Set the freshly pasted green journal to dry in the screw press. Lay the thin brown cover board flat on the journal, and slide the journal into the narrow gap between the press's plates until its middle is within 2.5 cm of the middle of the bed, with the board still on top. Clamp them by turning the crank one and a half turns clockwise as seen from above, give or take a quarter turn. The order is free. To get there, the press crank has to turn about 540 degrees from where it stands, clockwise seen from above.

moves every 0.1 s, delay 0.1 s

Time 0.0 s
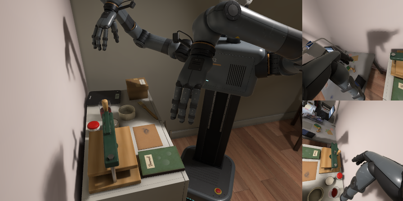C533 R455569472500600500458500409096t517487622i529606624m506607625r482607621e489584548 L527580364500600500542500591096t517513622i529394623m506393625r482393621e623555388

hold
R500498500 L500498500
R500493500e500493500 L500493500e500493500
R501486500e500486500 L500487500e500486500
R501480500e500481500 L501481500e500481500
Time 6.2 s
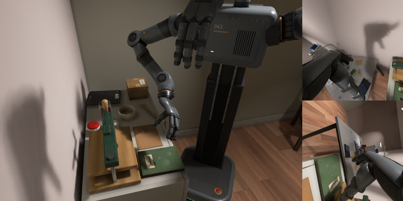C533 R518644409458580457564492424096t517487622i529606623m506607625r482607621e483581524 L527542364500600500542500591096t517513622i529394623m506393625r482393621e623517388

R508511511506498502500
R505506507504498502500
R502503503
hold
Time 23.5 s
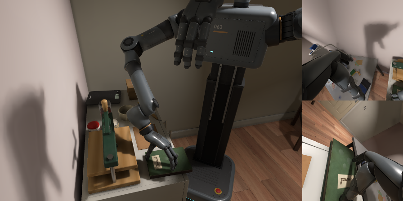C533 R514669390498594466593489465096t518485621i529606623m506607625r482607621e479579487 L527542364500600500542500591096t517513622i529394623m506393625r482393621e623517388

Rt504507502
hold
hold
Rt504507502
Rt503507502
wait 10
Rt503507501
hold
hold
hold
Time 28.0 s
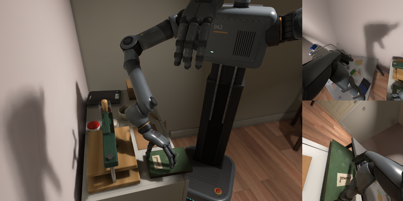C533 R513667391500594467593488465096t520491622i529606623m506607625r482607621e478578488 L527542364500600500542500591096t517513622i529394623m506393625r482393621e623517388

R484489529500499500500t497496500
R483495539500497500500
R483500544500495500500
R483503545501495500500t499500500e498486528
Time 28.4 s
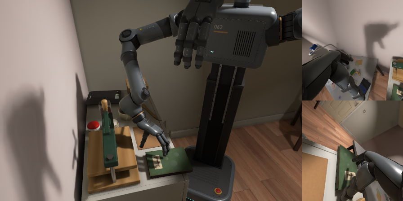C533 R506663405501594466594488468096t518487622i529606623m506607625r482607621e475573499 L526542364500600500542500591096t517513622i529394623m506393625r482393621e623517388

R484505544501495499500e499486524 L501500499
R485508542500495499500
R487515534500496500500
R490521524
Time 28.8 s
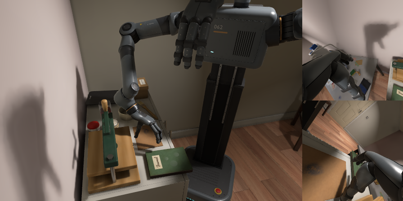C533 R499666424504594466596487474096t517487622i529606623m506607625r482607621e475567511 L527542364500600500542500591096t517513622i529394623m506393625r482393621e623517388

R493520513501499500500
R496515507
R498508502
hold
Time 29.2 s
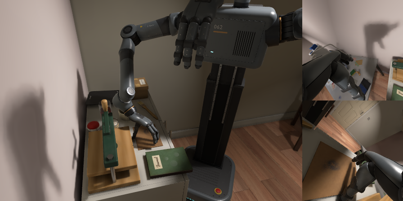C533 R496674429504594467596487476096t517487622i529606623m506607625r482607621e476571513 L527542364500600500542500591096t517513622i529394623m506393625r482393621e623517388

hold
R500501500
R501501500t501500500
R506501501
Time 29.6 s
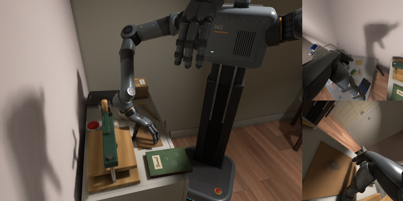C533 R496674429504594467596488476096t516487622i529606623m506607625r482607621e476571513 L527542364500600500542500591096t517513622i529394623m506393625r482393621e623517388

R512500503500499499500
R518500504
R520501505t502502501
R521501505t502503501
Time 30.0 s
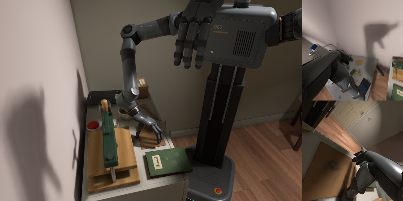C533 R501674430504594467596488477096t516485621i529606623m506607625r482607621e476570514 L527542364500600500542500591096t517513622i529394623m506393625r482393621e623517388

R521500505
R521500505t502504502
R521501505
R519501504t502504501
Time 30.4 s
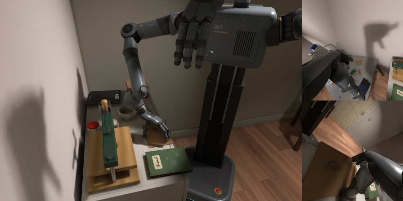C533 R510673432504594467596488477096t517486621i529606623m506607625r482607621e476569515 L527542364500600500542500591096t517513622i529394623m506393625r482393621e623517388

R515500504
R508500502t502505502
R503501501
hold
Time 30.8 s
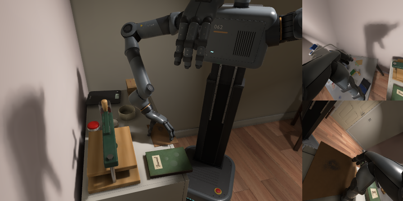C533 R515673434504594467596488477096t517487622i529606623m506607625r482607621e476569516 L527542364500600500542500591096t517513622i529394623m506393625r482393621e623517388

hold
R499493500501499501500t501504501i500498501m500497500r500497500
R500488499502498503500t500508502i499492501m500492500r501492500
R511489499504496508500t499511501i499489501m500488500r501488500e494483489
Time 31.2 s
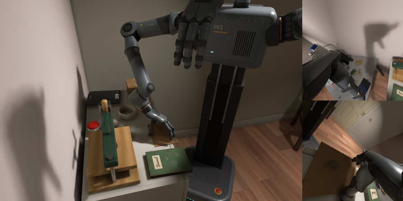C533 R515672434503595468597489478096t518490623i529605624m506606625r482605621e476568516 L527542364500600500542500591096t517513622i529394623m506393625r482393621e623517388

R524492501507494512500t499513500i499489500m500488500r501488500e494487483
R531494500509493514500t500511500i499489500m500488500r501488500e497501484
R532498499510492516500t500510500i499488500m500488500r501488500
R529502497511491518500t500512500i499487500m500488500r501488500
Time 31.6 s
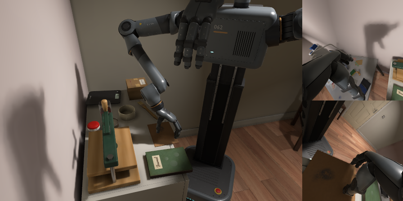C533 R525669435489597479599509487070t517504624i528590625m506591625r484590621e474564510 L527542364500600500542500591096t517513622i529394623m506393625r482393621e623517388

R523507494512490521500t500513500i499488500m500488500r501488500
R518512493512489522500t500511500i499488500m500488500r501488500
R515513492509490524500t500509500i499489500m500488500r501488500
R512511493506492526500t500508500i500495500m500495500r500495500
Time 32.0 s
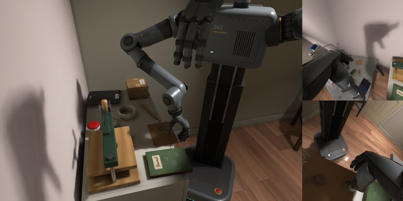C533 R533672433461591490592540506041t517518624i526575625m506576625r485575621e477578497 L527542364500600500542500591096t517513622i529394623m506393625r482393621e623517388

R509508495501494527500t500502500i500496500m500495500r500496500
R506506496497495527500t500503500
R504506497496495527500t500503499i500496499
R503506497495495528500t500501500i500499500
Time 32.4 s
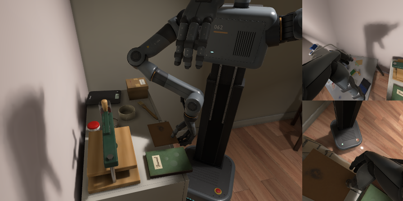C533 R536675431429569485568572513030t517523624i526569625m506570625r485570621e486591482 L527542364500600500542500591096t517513622i529394623m506393625r482393621e623517388

R502506497495496528500t500501500e528517469
R501506498495497527500e529515471
R499504499495498527500e530516478
R498504500495499525500
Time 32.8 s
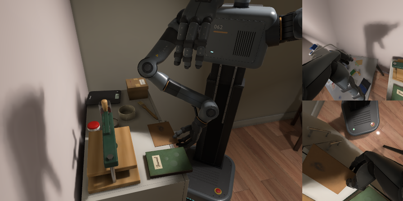C533 R536676429409533476532594508028t517524624i526569625m506569625r485569621e498599470 L527542364500600500542500591096t517513622i529394623m506393625r482393621e623517388

R497506500495500520500
R497507500497500514500
R499505500499500507500
R500502500
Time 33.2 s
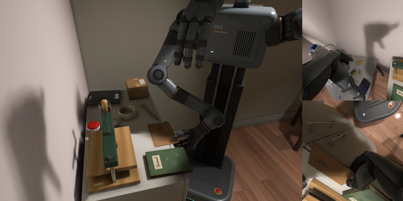C533 R535677429403506475506600501028t517524624i526569625m506569625r485569621e509605465 L527542364500600500542500591096t517513622i529394623m506393625r482393621e623517388

R500500501500500500500
hold
Rt500504500i500496500m500496500r500496500
Rt500505500i500495500m500495500r500495500
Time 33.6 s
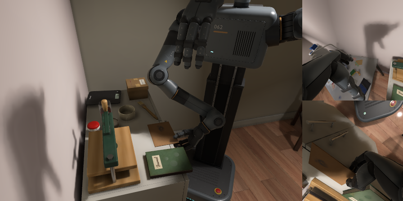C533 R535677429403505475505600501028t517524624i526569625m506569625r485569621e510605465 L527542364500600500542500591096t517513622i529394623m506393625r482393621e623517388

Rt500505500i499495500m500495500r500495500
Rt500505500i499495500m500495500r500494500
Rt500504500i499495500m500495500r500495500
Rt500505500i499494500m500495500r501494500
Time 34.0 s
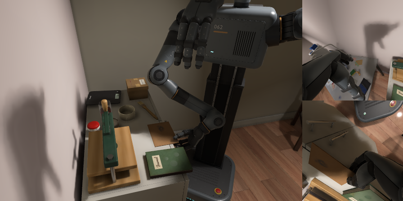C533 R535677429403506475505600501016t517530624i525563625m506563625r486563621e510605465 L527542364500600500542500591096t517513622i529394623m506393625r482393621e623517388

Rt500505500i499494500m500495500r501494500
Rt500505500i499494500m500495500r501494500
Rt500505500i499494500m500495500r501494500
Rt500505500i500495500m500494500r500495500
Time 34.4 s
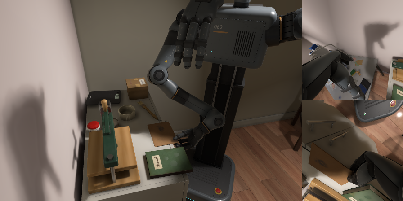C533 R535677429403506475505600501004t517536624i524556625m506557625r487556621e510605465 L527542364500600500542500591096t517513622i529394623m506393625r482393621e623517388

R501498500t500505500
R502491500499500502500t500505498i500495498m500499499r500495499
R504484501499499504500t501513495i499492496m500498497
R508480502499495504500t502519492i499488495m500496497
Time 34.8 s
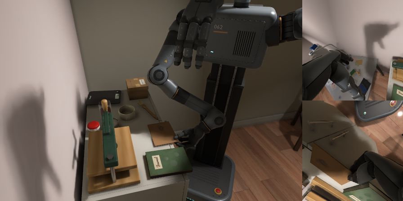C533 R535675429403504475504600500000t517538624i524553625m506554625r487550621e510605465 L527542364500600500542500591096t517513622i529394623m506393625r482393621e623517388

R511480502499491503500t503520492i499488495
R512487500500487502500i499487495m500495498r500499500
R513494498500483501500t503518493
R515496496500478500500
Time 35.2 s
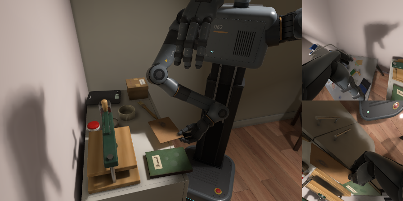C533 R540668429408500460500600500000t517540623i524553625m506554624r487548620e509604463 L527542364500600500542500591096t517513622i529394623m506393625r482393621e623517388

R517496496501475500500
R516496495501474500500e497485484
R514497494501473500500
R510499492501472500500
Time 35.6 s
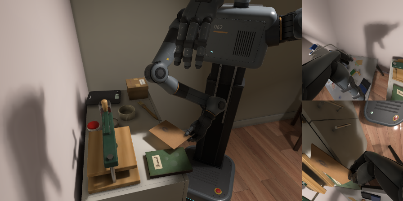C533 R548666426429500429500600501000t517539623i524553625m506554624r487548620e508599458 L527542364500600500542500591096t517513622i529394623m506393625r482393621e623517388

R507500491501473499500e488482493
R503501489501473499500e481485503
R500502488500473500500e477485509
R498503487500472500500e475482511
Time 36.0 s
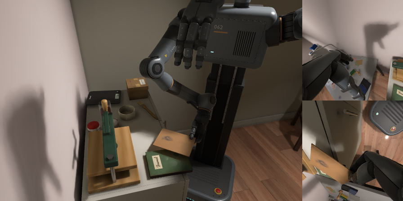C533 R552667421464502407500600502000t517539623i524553625m506554624r487548620e503591454 L527542364500600500542500591096t517513622i529394623m506393625r482393621e623517388

R497504486500473500500e475480512
R496504487500474500500e476480513
R495504487500476500500e478482515
R496503489501481500500e482485514
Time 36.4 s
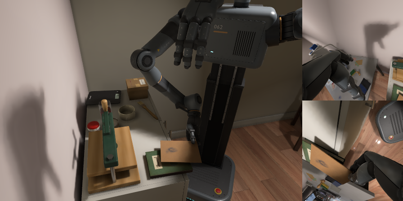C533 R552668416502502400500600502000t517539623i524553625m506554624r487548620e493584459 L527542364500600500542500591096t517513622i529394623m506393625r482393621e623517388

R495503491501486500500e487490513
R491507494500492500500e491498514
R488511496e494505516
R489509497e495505514
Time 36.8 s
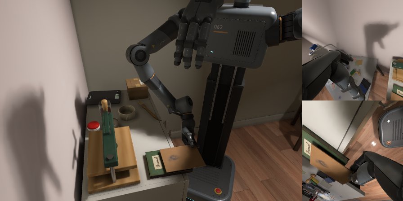C533 R550671412520502402499600502000t517539623i524553625m506554624r487548620e487580465 L527542364500600500542500591096t517513622i529394623m506393625r482393621e623517388

R492506499e497504510
R495503500
hold
hold
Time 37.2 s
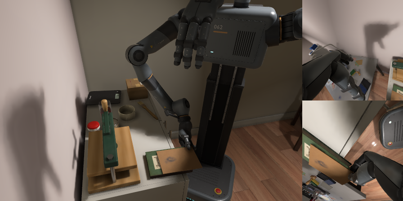C533 R547673412520502402499600502000t517539623i524553625m506554624r487548620e485581469 L527542364500600500542500591096t517513622i529394623m506393625r482393621e623517388

Rt503516494i499488495
Rt501507498i500495498m500498499
R501500500t500499500i500501500m500501500e499503506
Rr500501500
Rt500499500i500502500m500502500r500502500
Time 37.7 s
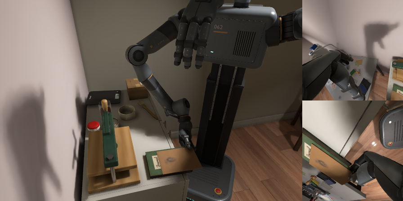C533 R547673412519502402500600502000t517538624i524554625m506555625r487548620e485582470 L527542364500600500542500591096t517513622i529394623m506393625r482393621e623517388

Rt500499500i500502500m500502500r500503500
Rt500497500i500504500m500504500r500505500
Rt500490500i501511500m500509500r499511500
Rt500485500i501515500m500514500r498520501
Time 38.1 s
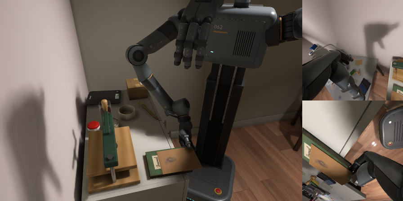C533 R547673412520502402499600502006t516535624i524557625m506558624r487552620e485582471 L527542364500600500542500591096t517513622i529394623m506393625r482393621e623517388

R500500500t500485500i501515500m500515500
Rr499511500
Rt500496500r499507500
hold
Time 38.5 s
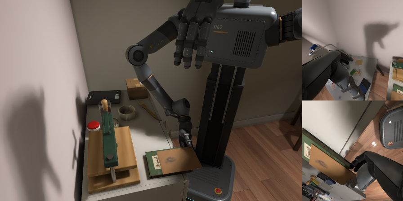C533 R547673412519502402499600502037t516520624i526573625m506573624r485570621e485582471 L527542364500600500542500591096t517513622i529394623m506393625r482393621e623517388

hold
Rr500502500
hold
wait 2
Re499503506
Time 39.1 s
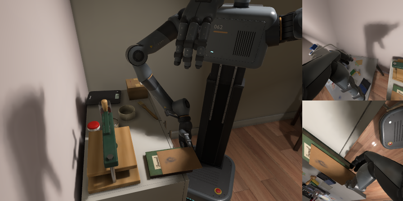C533 R547673412519502402499600502038t516520624i526574625m506574624r485574621e485582471 L527542364500600500542500591096t517513622i529394623m506393625r482393621e623517388

R502501499500508500500
R505502497500520500500
R508501495500529500500
R508502494501533500500 L501500500
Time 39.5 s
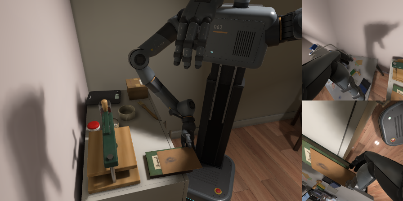C533 R548674410501502400500600502038t516520624i526574625m506574624r485574621e487587473 L526542364500600500542500591096t517513622i529394623m506393625r482393621e623517388

R508502494501536500500
R509502493501537500500
R508502491501537500500
R506502488500537500500
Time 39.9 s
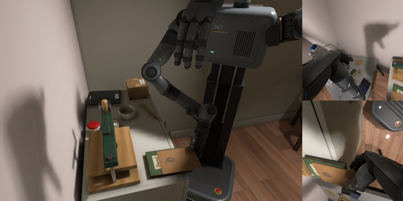C533 R549674407451504413502600503038t516520624i526574625m506574624r485574621e501604473 L527542364500600500542500591096t517513622i529394623m506393625r482393621e623517388

R505502486500537499500
R504501485500536499500
R498501484501535499500e544506479
R490501484501532499500e535498476
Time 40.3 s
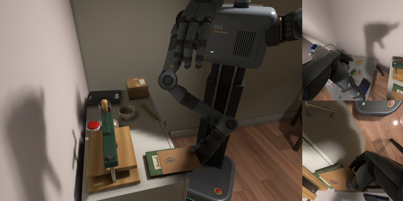C533 R550675402413504451504600502038t516520624i526574625m506574624r485574621e523615469 L527542364500600500542500591096t517513622i529394623m506393625r482393621e623517388

R485500487500524499500e521495483
R483500491500514499500
R487500495500506500500
hold
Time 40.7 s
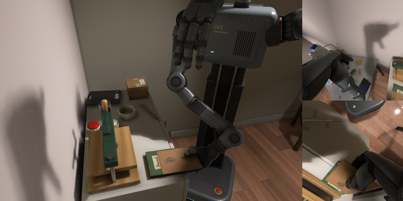C533 R543675398402505480505600501038t516520624i526574625m506574624r485574621e534613462 L527542364500600500542500591096t517513622i529394623m506393625r482393621e623517388

R499499500
hold
Rt500502500i500497499m500499500r500499500
R500500499t500506500i499493499m500495500r500495500
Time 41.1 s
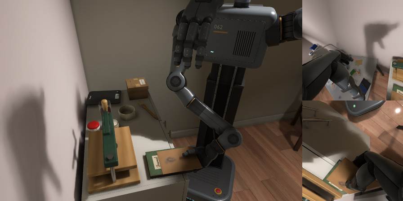C533 R542675398402505481505600501038t516520624i526574625m506574624r485574621e533613462 L527542364500600500542500591096t517513622i529394623m506393625r482393621e623517388

R499500497
R499500497t500505500m500495500r500495500
Rt500505500i500496500m500495500r500495500
Rt500504500m500495500r500495500
